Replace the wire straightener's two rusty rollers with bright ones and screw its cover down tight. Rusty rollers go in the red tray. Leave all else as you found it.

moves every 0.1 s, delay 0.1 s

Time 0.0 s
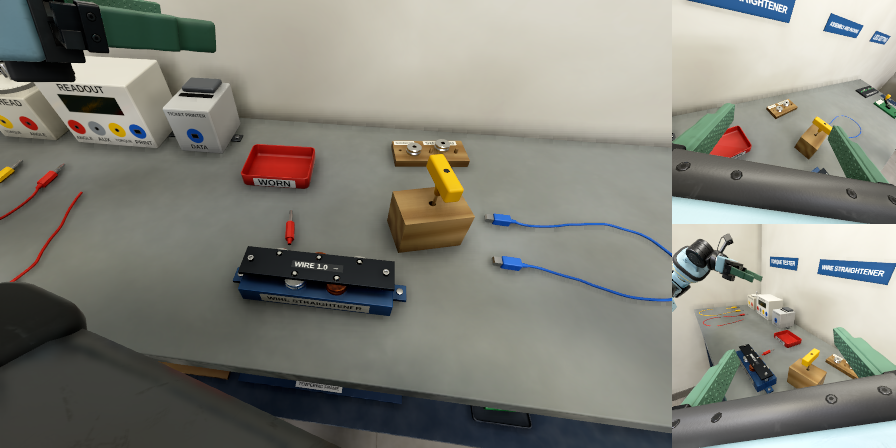C550 R560529273428507569564469571110e611599216 L468524324573529562566493425110e362545273

hold
R500497500e505495494 L500497500
R500490499e512484486 L500489499e500491499
R500481499501500500500e515473481 L500481498501500500500e499482498
R500475499e516466482 L500474499e498473496
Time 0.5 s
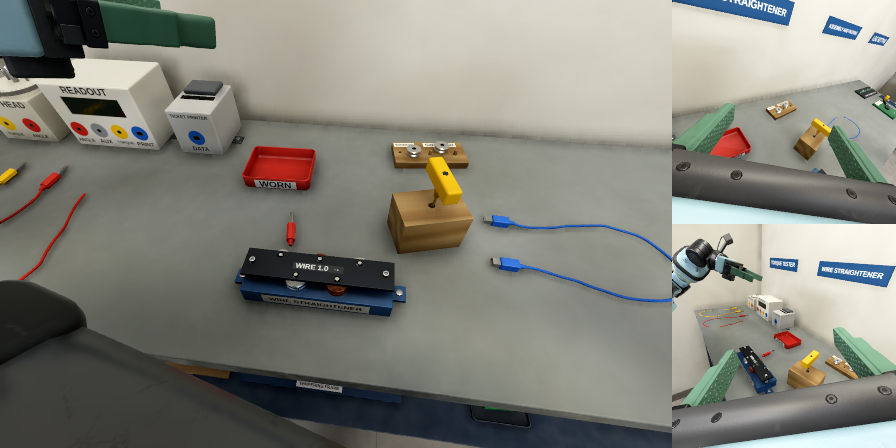C550 R561528274428507569564469570110e614598214 L468523324573529562566493425110e362545273

R500475499e513466485 L500475500e498470495
R500478499e508471487 L500478500e498473495
R500479500e506472487 L500479500e498474495
R500481501e505472485 L500480500e498473494
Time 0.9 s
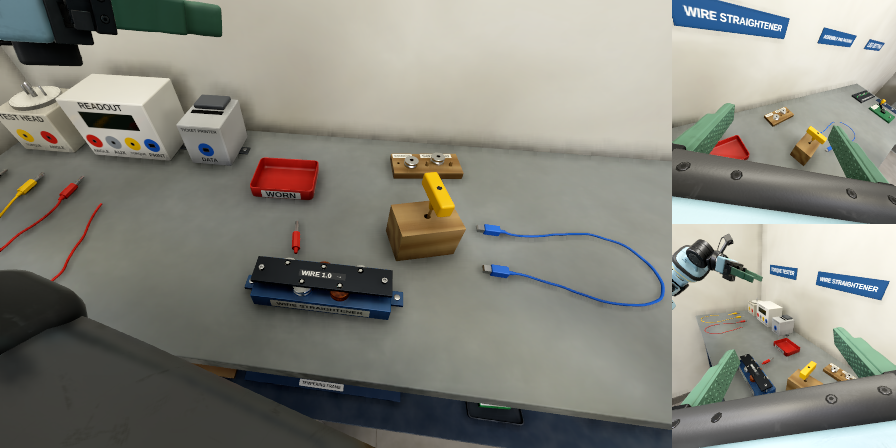C550 R562527276428507569564468570110e620593210 L469522327573528562566493425110e362543275

R500486501e503475482 L500485501e498476494
R500493501499500500500e501481481 L501494502499500500500e499485496
R501500501e502491487 L501501502e500495499
Re502498495
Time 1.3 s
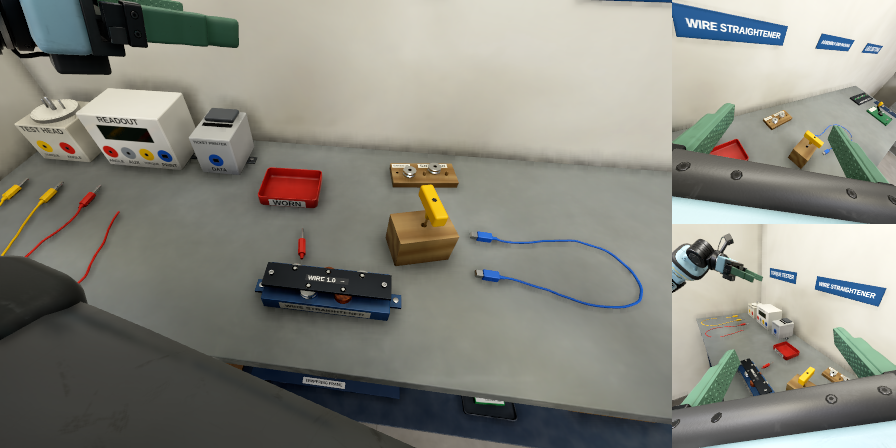C550 R563531280428507569564469570110e623592206 L471526331573529562566493425110e363542276

hold
hold
hold
B501500504
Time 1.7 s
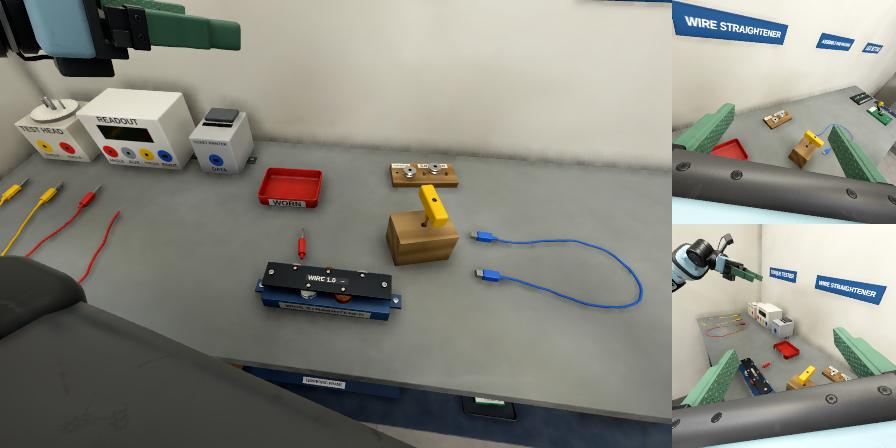C550 R563531280428508569564469571110e624591205 L471526331573529562566493425110e363542276

L500500500 B504500515
B508499531
R500500502 B512499547
B515499558
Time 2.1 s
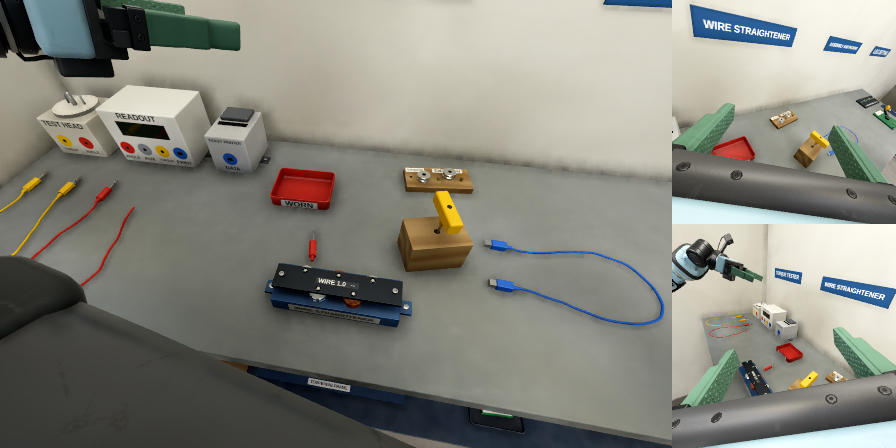C550 R563531280428508569564469570110e624591202 L471526331573529562566493425110e364542278

R500500501 B517499565
B518498569
B518499568
B516499562
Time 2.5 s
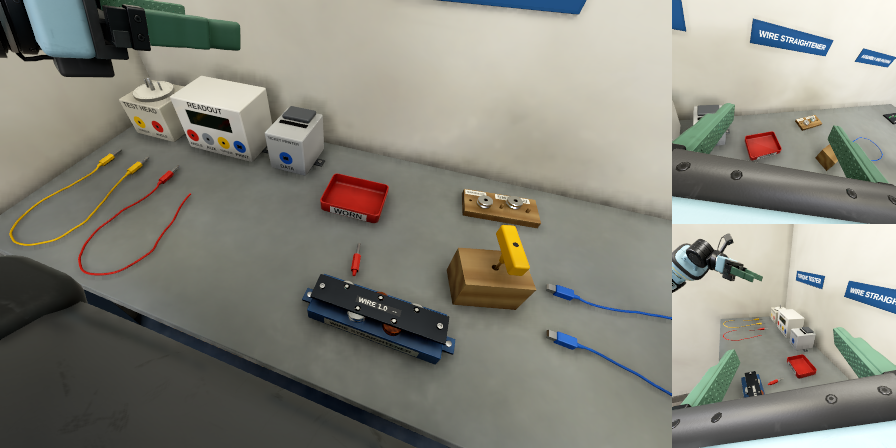C550 R563531280428508569564469571110e623591201 L471526331573529562566493425110e365542279

B513499553
B510499540
B506499524
hold
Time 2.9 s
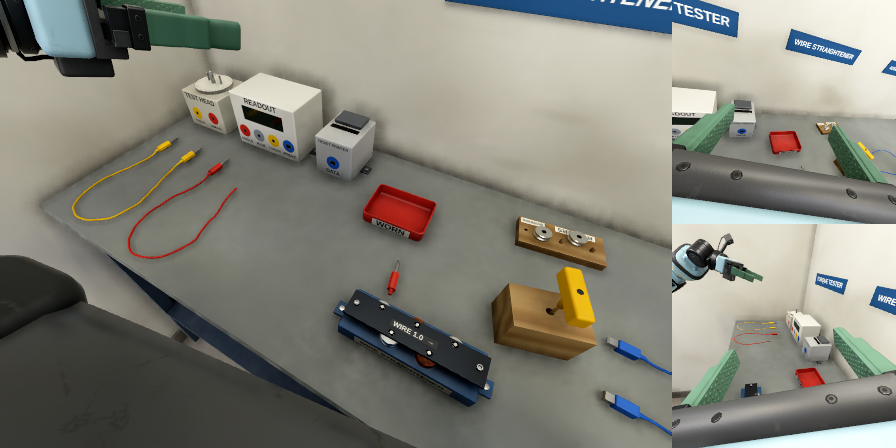C550 R563531280428508569564469571110e623591203 L471526331573529561566493425110e364542277

hold
hold
hold
hold
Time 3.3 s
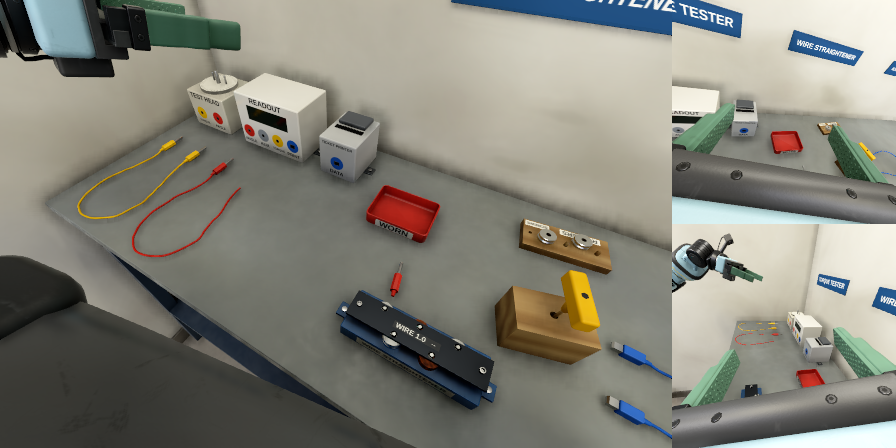C550 R563531280428507569564469571110e624591205 L471526331573529562566493425110e363542276

L500500500
hold
hold
hold
R503511505496500494500 L499509498493502497500
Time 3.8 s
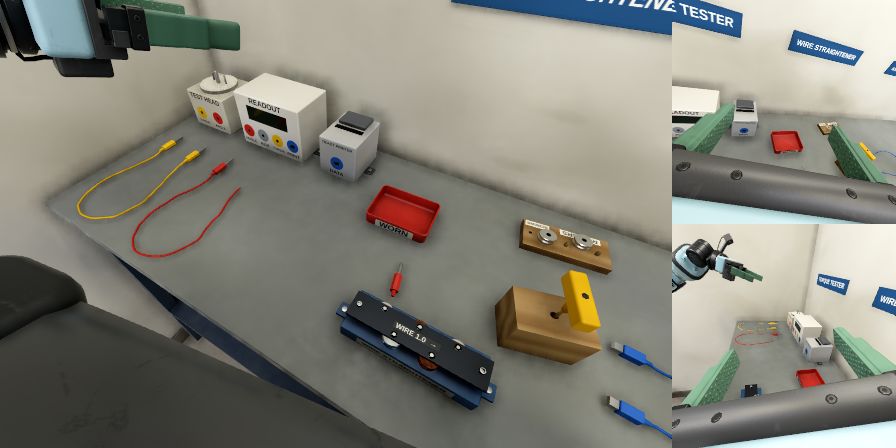C550 R563531280428508569564469571110e624591205 L471526331573529562566493425110e363542276

R506523509490500487496 L499518495484504493495
R509532513484499480500 L499529494476505490500
R512537513480499474496 L499535494470506489491
R513538511478498470500 L500536495465506490500
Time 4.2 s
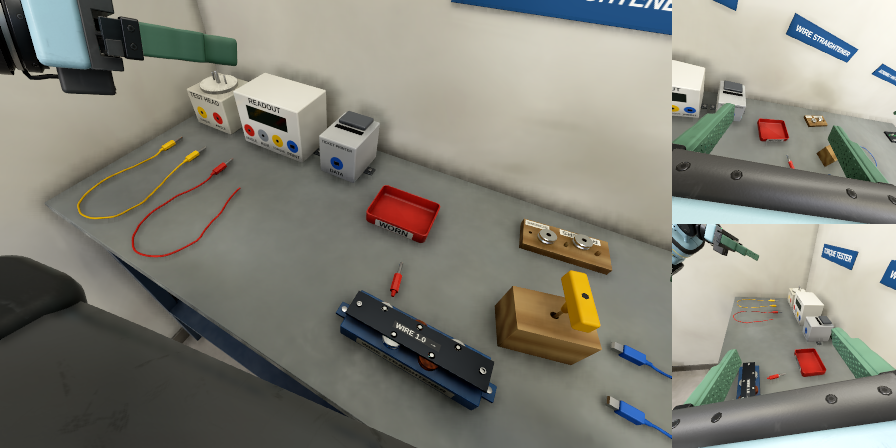C550 R565540284430529565557468575106e628583206 L470533329579534551561471426110e366558280

R514537509477498469500 L502534496463506492487
R514535508477498470500 L505531498462504496500
R514534508476497470495 L506528500462502500496
R514531506478497472500 L506523502465499503500e508491517
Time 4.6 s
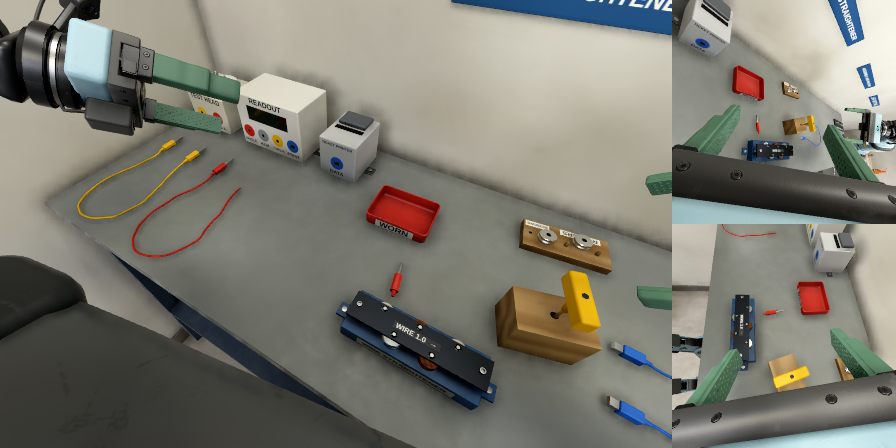C550 R571556288452575545542474587104e632567219 L471548328587545522550429450097e369565281

R513529505480497475500 L506519503469497506500e519509525
R512533505480497477497e487487530 L507517504469495509495
R512539505480497478500e491483522 L507517505468493513500
R510538504485498483500e496483512 L506517504468489517494
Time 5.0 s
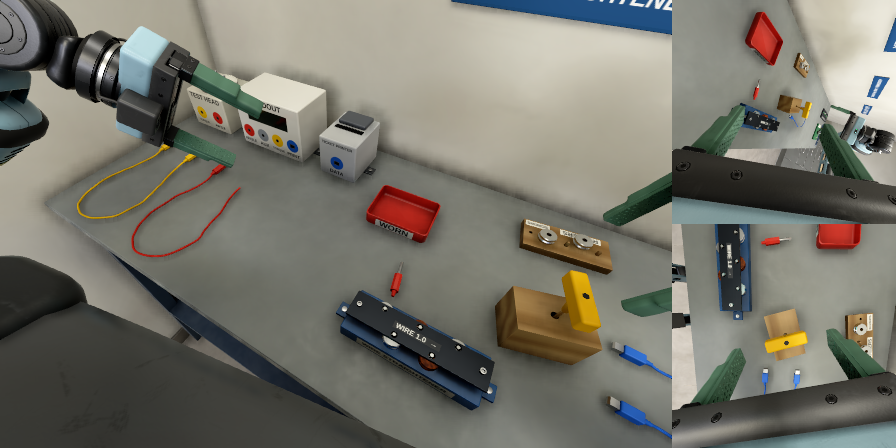C550 R577570290484598514530491595096e627559234 L474557329582557500557418492088e375565290

R506531502493499491500e501489501 L504516503470486519500
R502519500e503495496 L501515502474483521495
L499516500476481523500
L495518498479478524493
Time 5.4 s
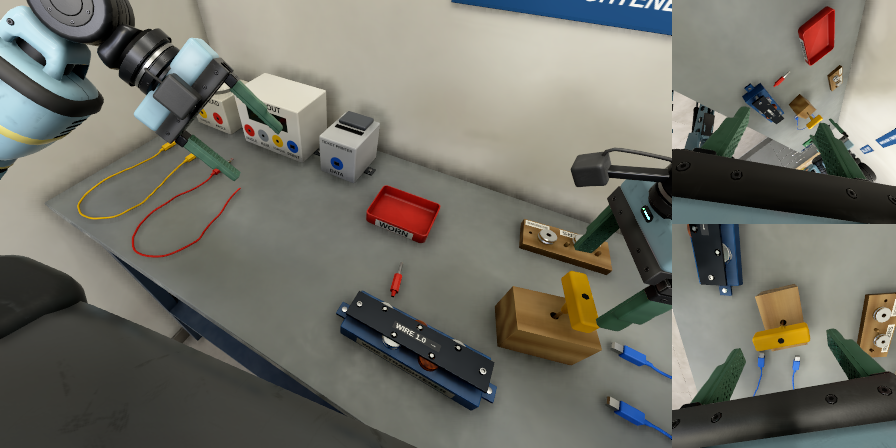C550 R580583292500600500528500596096e627554237 L475564331565574485573444538077e386564301

R500499500500500500500 L491520495482476525500
R500500500 L487526491486475524491
L484533488489476522500
L485533489493481517495
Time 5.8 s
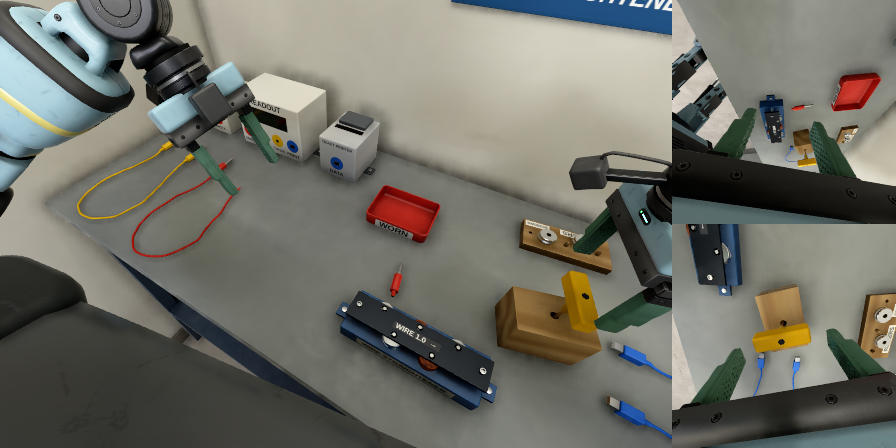C550 R580583292500600500528500596096e627554237 L472573328541589481566485574061e390561306

L491528493497490509500
L496518496500496504500
L498508499
L500502500500500500500
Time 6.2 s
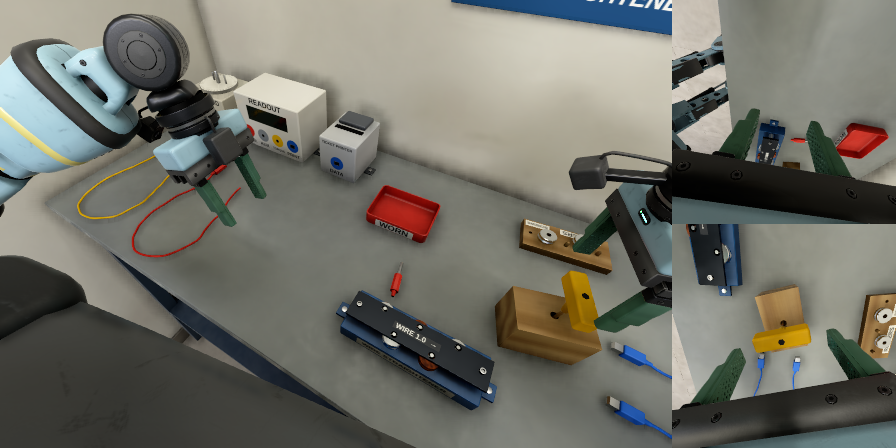C550 R580583292500600500528500596096e627554237 L467585325529594482552500585056e388563303

hold
hold
R501507498501500500497e504498494 L500499500
R501515496502501501495e507495489
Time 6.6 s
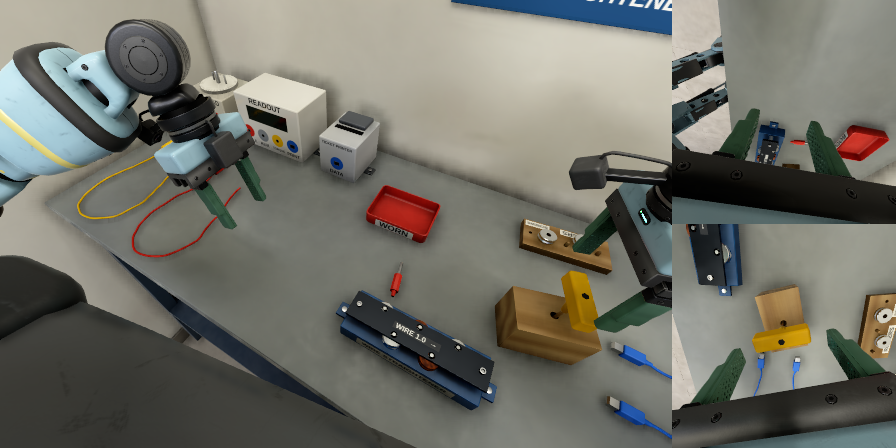C550 R580583292500600500528500596096e627554237 L467586325529594482552500585056e387563303

R501523497502501501500e508494487
R501527499e505499491
R500527500e502506494
R500524500
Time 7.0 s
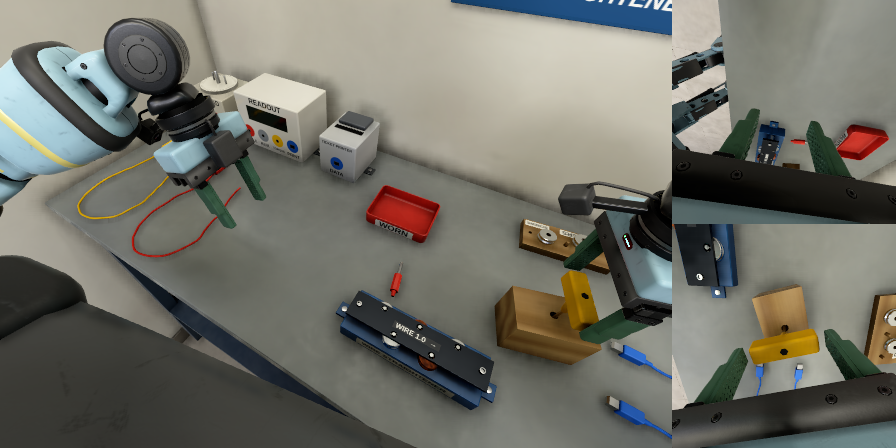C550 R580592291500600502528498596091e629553232 L467585325529594482552500585056e387563303

R500518500
R500514500
hold
R500502500
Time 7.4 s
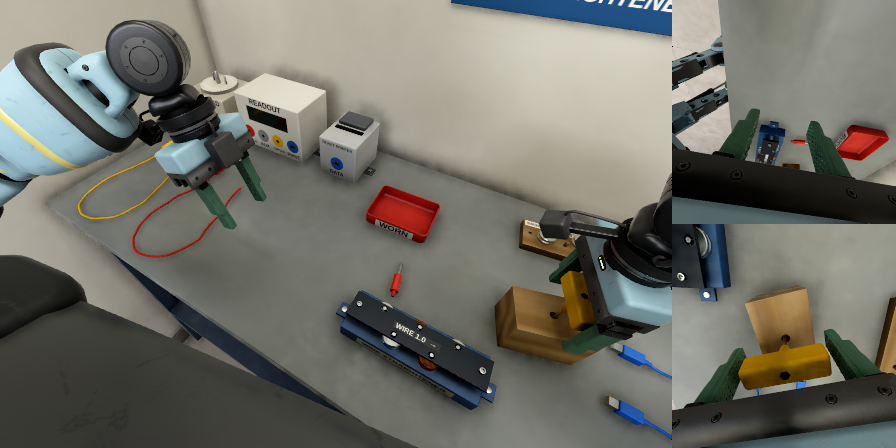C550 R580600291500600502528498596091e629557231 L467586325529594482552500585056e387563303

hold
R500500500500500500473
hold
hold
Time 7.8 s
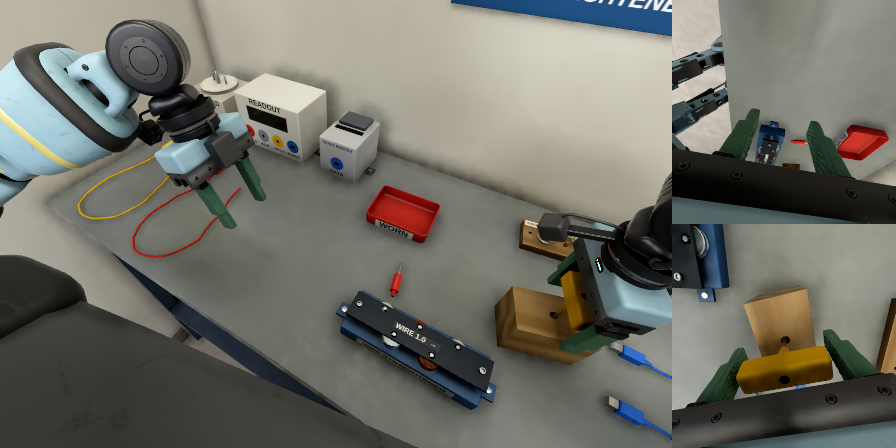C550 R580601291500600502528498596081e629557231 L467586325529594482552500585056e387563303

hold
hold
hold
R500491500
R500482499
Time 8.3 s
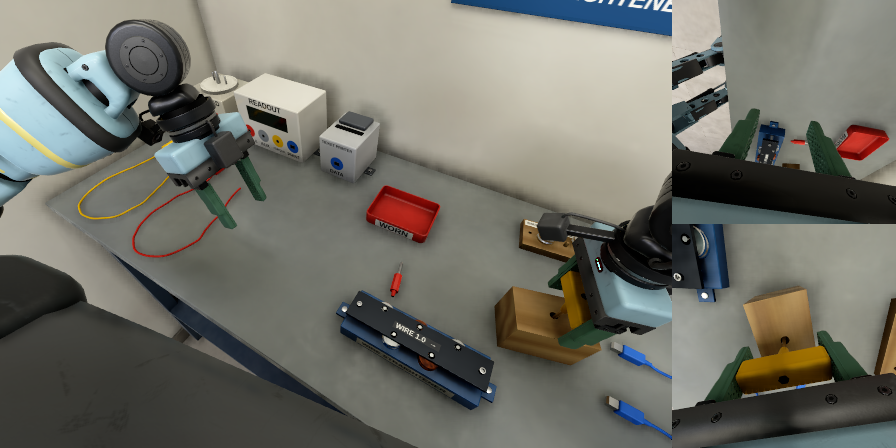C550 R580601291500600502528498596075e629557231 L467586325529594482552500585056e387563303

R500474499
R500469499
R499466499
R498469498e500479504
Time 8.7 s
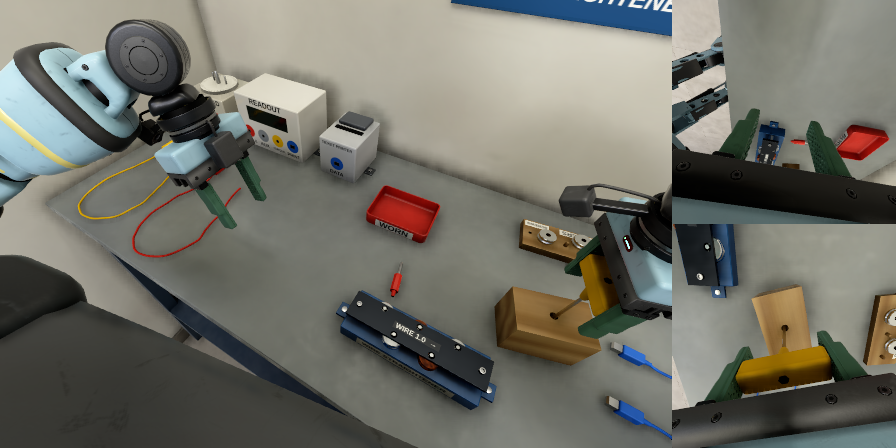C550 R580589290499600503528498596075e629552232 L467586325529594482552500585056e387563303

R495477497498500500500e499476505
R492485496497500500500e498479505
R494493497e498488503
hold
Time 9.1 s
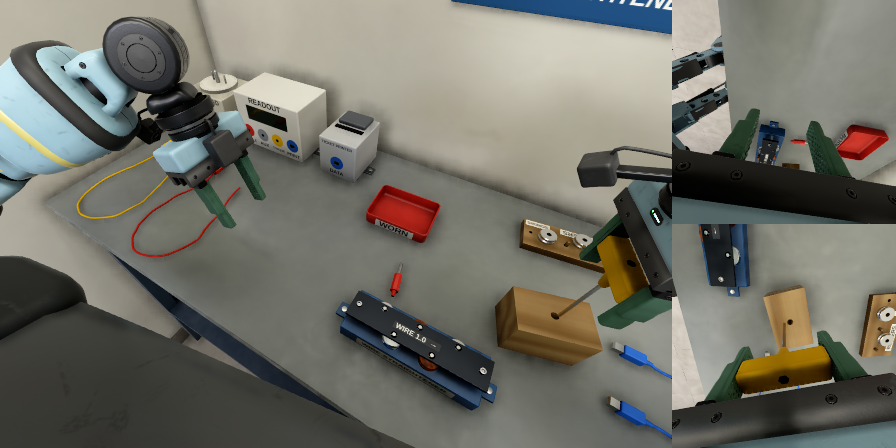C550 R578580289499600500528500596075e629543234 L467585325529594482552500585056e387563303

hold
hold
R490497502500512500500
R480494503500524500500e491491514
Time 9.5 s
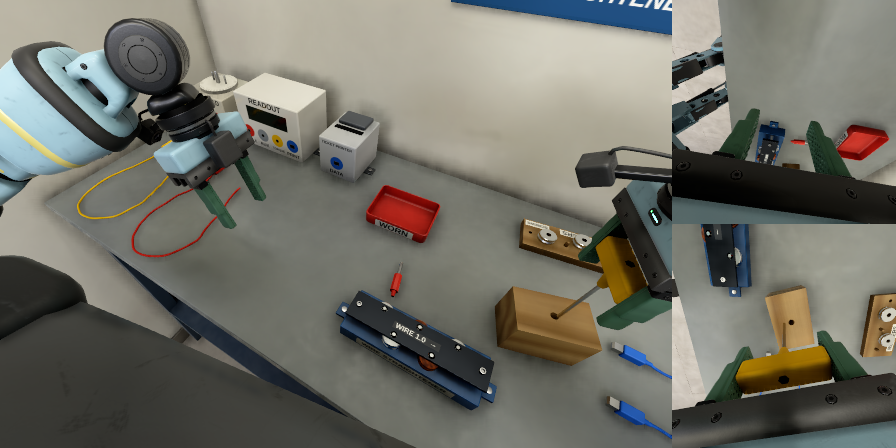C550 R577580289499600500530500595075e629542234 L467585325529594482552500585056e387563303

R470492504500535499500e488475517
R463491504500543500500e483458518
R460492505500548500500e478447518
R460493505500550500500e472442514
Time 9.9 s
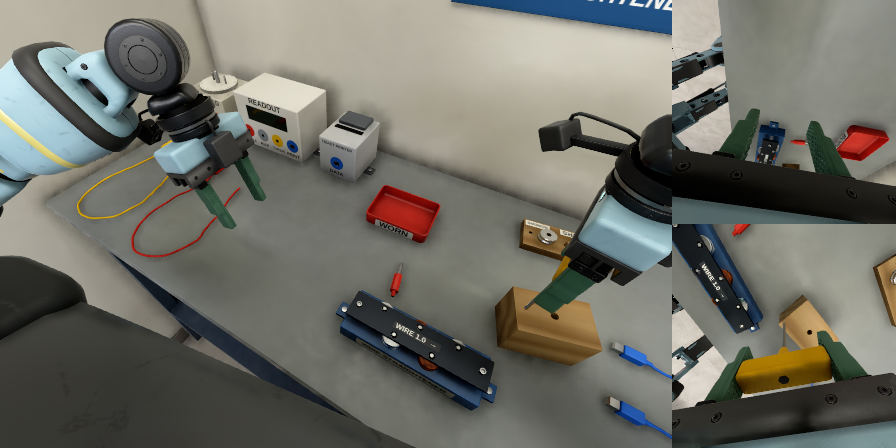C550 R563576291500600500576500564075e623532241 L467585325529594482552500585056e387563303

R460495505500551500500e466446514
R459497505500551500500e466462516
R459499506500551500500e466477519
R458501506501552500500e466483519
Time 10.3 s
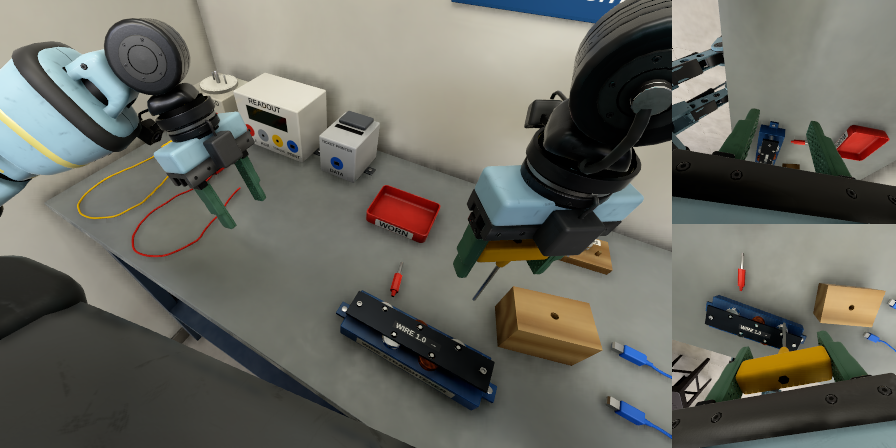C550 R545575293500600500600500494075e609510248 L467585325529594482552500585056e387563303

R458504506501552500500e462485519
R458509505500552500500e460487518
R457512506500553500500e457488517
R458515506501552500500e454487514
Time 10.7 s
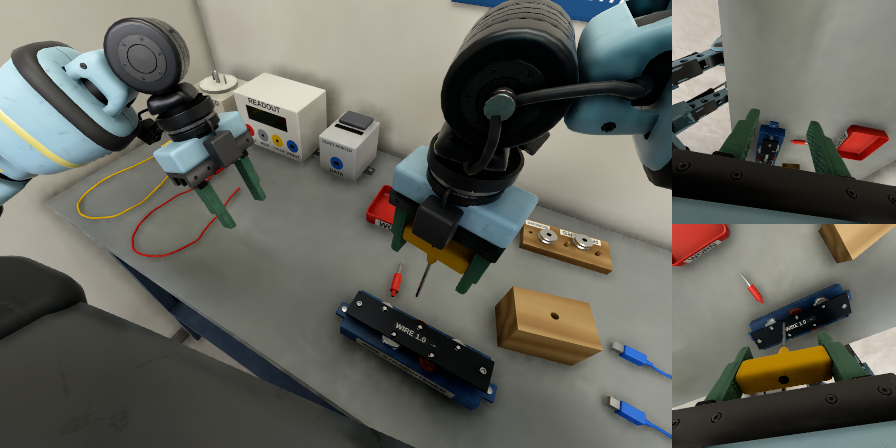C550 R529577296500600500574500432075e593503257 L467585325529594482552500585056e387563303

R461516505501548500500e455488510
R470513504501537500500
R481509503500524501500
R492504501500512501500
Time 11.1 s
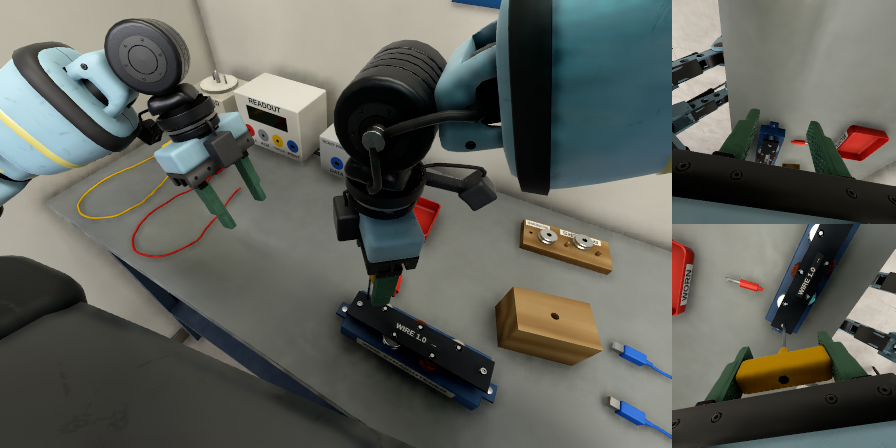C550 R513583298501600500514500401075e574499262 L467586325529594482552500585056e388563303

R499501500
hold
hold
R500502500500502500500
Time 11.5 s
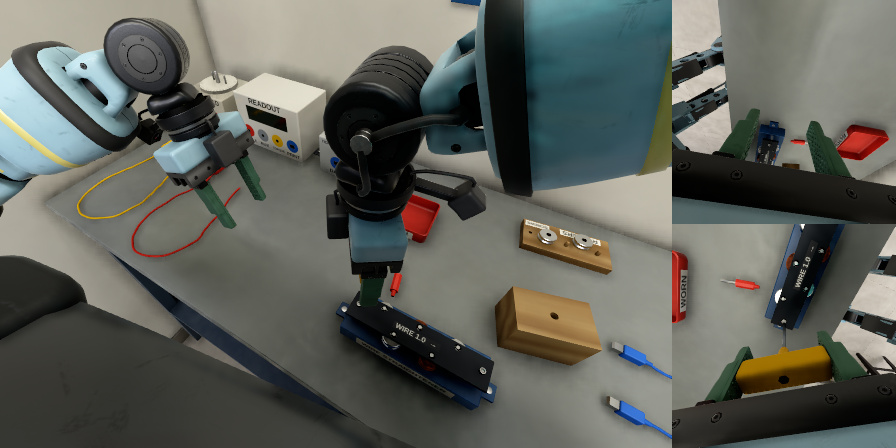C550 R511584298500600500504500400075e572499263 L467585325529594482552500585056e387563303

R500504501500505500500
R499505501500506500500
R499504501500507500500
R499504500500507500500
